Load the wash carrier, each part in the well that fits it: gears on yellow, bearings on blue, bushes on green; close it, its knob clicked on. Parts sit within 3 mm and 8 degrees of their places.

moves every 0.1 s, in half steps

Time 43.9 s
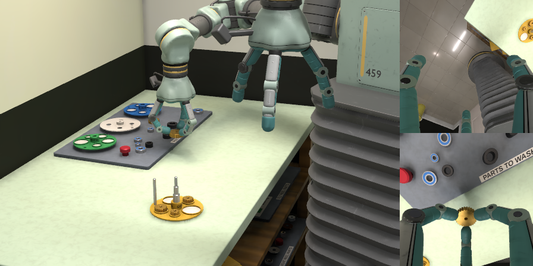C519 R481637640500600501598500518029t500477632i519511632m481511633e517571700 L526571494500600500430500572142t500582647i571459647m429459647e595520479

R526478350
R526478348
R526478348
R526478348m507495496
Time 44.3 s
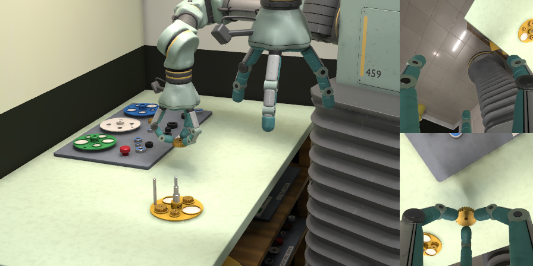C519 R484634617500600501598500518029t500477632i519511632m481511633e497563684 L526571494500600500430500572142t500582647i571459647m429459647e595520479

R526480350e402442346
R526480350498502501500
R526478348
R524478349
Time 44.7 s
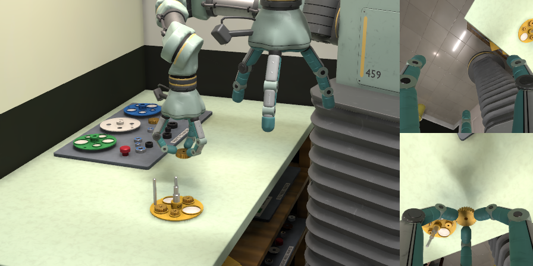C519 R487631593500600501599500517029t500477632i519511632m481511633e482555661 L526572494500600500430500572142t500582647i571459647m429459647e595520479

R526482350
R524490355
R523510377
R518532404
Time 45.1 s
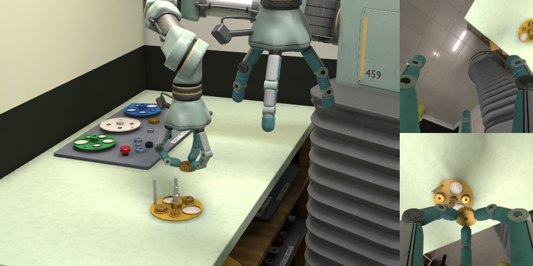C519 R489629573500600501599500517029t500477632i519511632m481511633e476552636 L526571494500600500430500572142t500582647i571459647m429459647e595520479

R513558442e492528424
R506576470
R503572490
R504556499
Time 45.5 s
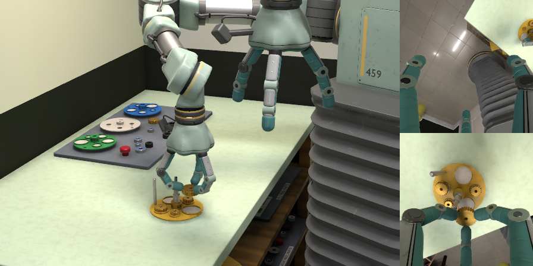C519 R491640563500600501599500517029t500477632i519511632m481511633e474557627 L526571494500600500430500572142t500582647i571459647m429459647e595520479

R503532501
Ri494495496m506494495
hold
hold
